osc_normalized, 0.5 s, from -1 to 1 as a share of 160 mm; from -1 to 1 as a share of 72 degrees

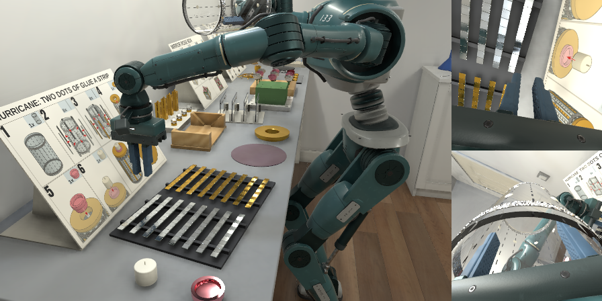R 373 223 430, 60 80 1, 48 -35 -80, 82. L 568 434 89, -1 0 -100, 96 -27 0, 18. Base. Camera 333 1167 459, 6 -92 -40, -100 -6 0

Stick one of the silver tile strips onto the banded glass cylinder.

[-0.017, 0.126, -0.714, -0.012, -0.010, 0.034, -1.00, -0.038, 0.180, -0.108, -0.003, 0.002, -0.050, 0.67, 0.000, 0.000, 0.000]
